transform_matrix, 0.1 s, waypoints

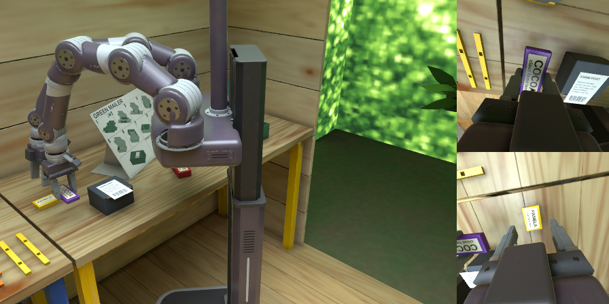R 569 -91 107, 14 15 -98, 70 -72 0, 70. L 454 19 115, 0 0 -100, -75 -66 0, 45. Base. Camera 26 1189 826, -9 -89 -45, -100 9 1
right matrix: 0.701 0.698 0.145 0.569 0.683 -0.716 0.146 -0.091 0.206 -0.004 -0.979 0.107; gripper: 0.070
left matrix: 0.659 -0.752 0.000 0.454 -0.752 -0.659 -0.003 0.019 0.003 0.002 -1.000 0.115; gripper: 0.045
base: 0.000 0.000 0.000

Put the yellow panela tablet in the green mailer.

right matrix: 0.707 0.693 0.142 0.570 0.678 -0.721 0.142 -0.088 0.201 -0.004 -0.980 0.082
left matrix: 0.669 -0.743 -0.002 0.454 -0.743 -0.669 0.000 0.019 -0.002 0.001 -1.000 0.115; gripper: 0.040
